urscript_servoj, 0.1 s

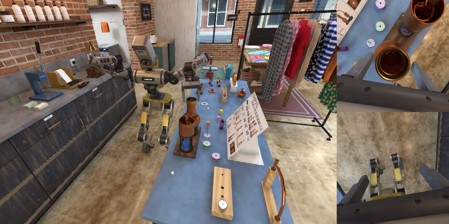R joints 134 41 -95 114 -50 98 -106, 315 -134 281, 0 0 -100, 0 -100 0, 110. L joints -9 126 18 97 -66 76 38, 445 421 273, 33 12 -94, 35 -94 0, 83. Torso joints 299. Base. Camera 1383 528 751, -83 -23 -51, -25 97 -4
servoj([2.3309, 0.7184, -1.6571, 1.9877, -0.8780, 1.7153, -1.8442]) # right
rq_move(0) # right
servoj([-0.1519, 2.1964, 0.3149, 1.6903, -1.1582, 1.3206, 0.6594]) # left
rq_move(62) # left
set_torso([0.299])
set_base([0.000, 0.000, 0.0000])

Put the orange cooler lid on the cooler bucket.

servoj([2.3311, 0.7194, -1.6570, 1.9884, -0.8779, 1.7154, -1.8443]) # right
servoj([-0.1497, 2.2064, 0.3231, 1.6745, -1.1452, 1.3344, 0.6502]) # left
